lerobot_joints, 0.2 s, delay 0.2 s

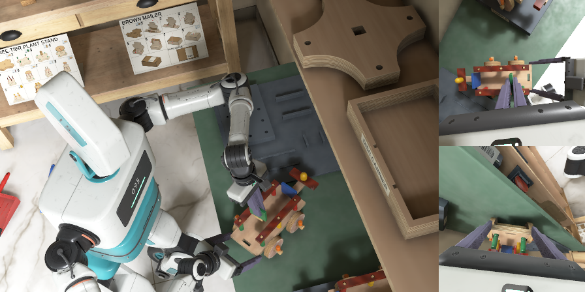R joints 87 41 -109 123 -132 32 -142, 420 22 61, 31 65 -70, -91 42 0, 110. L joints 93 32 -77 106 -93 98 55, 461 98 186, 17 -5 -98, -32 -95 -1, 8. Torso joints 287. Base. Camera 735 -601 1587, -27 52 -81, 95 30 -12
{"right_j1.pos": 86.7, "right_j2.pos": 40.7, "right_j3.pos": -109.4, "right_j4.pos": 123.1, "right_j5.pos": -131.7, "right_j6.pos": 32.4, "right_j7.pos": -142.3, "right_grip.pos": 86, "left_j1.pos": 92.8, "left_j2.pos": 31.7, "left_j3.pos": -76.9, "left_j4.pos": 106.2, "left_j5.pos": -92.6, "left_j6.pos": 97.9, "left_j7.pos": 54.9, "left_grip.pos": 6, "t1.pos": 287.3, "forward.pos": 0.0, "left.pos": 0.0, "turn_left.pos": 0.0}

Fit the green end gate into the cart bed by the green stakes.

{"right_j1.pos": 86.7, "right_j2.pos": 40.8, "right_j3.pos": -109.4, "right_j4.pos": 123.1, "right_j5.pos": -131.9, "right_j6.pos": 32.4, "right_j7.pos": -142.2, "right_grip.pos": 78, "left_j1.pos": 89.2, "left_j2.pos": 24.2, "left_j3.pos": -80.0, "left_j4.pos": 108.6, "left_j5.pos": -96.5, "left_j6.pos": 94.3, "left_j7.pos": 58.5, "left_grip.pos": 0, "t1.pos": 287.4, "forward.pos": -0.1, "left.pos": 0.1, "turn_left.pos": 0.0}
